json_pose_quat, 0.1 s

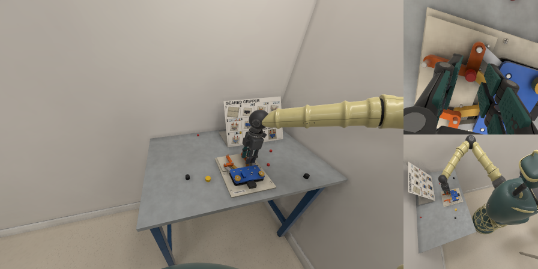R 677 -230 63, 0 1 -100, -97 -25 -1, 34. Base. Camera 139 3 577, 82 3 -57, 4 -100 0
{"arm": {"position": [0.677, -0.230, 0.063], "rotation": [0.003, -0.792, 0.611, 0.000], "gripper": 0.034}, "base": [0.000, 0.000, 0.000]}

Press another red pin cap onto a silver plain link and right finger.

{"arm": {"position": [0.677, -0.230, 0.067], "rotation": [0.003, -0.792, 0.610, 0.000]}}
